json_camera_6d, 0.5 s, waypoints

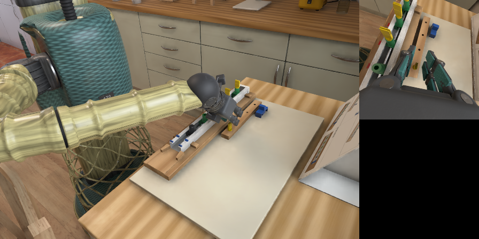R 164 -14 845, 48 24 84, 78 32 -54, 28. Base. Camera 587, -8 -80 -59
{"arm": {"position": [0.164, -0.014, 0.845], "rotation": [0.404, -0.914, 0.035, 0.780, 0.324, -0.535], "gripper": 0.028}, "base": [0.000, 0.000, 0.000]}

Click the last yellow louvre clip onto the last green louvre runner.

{"arm": {"position": [0.166, 0.000, 0.856], "rotation": [0.404, -0.914, 0.035, 0.779, 0.324, -0.537], "gripper": 0.028}, "base": [0.000, 0.000, 0.000]}
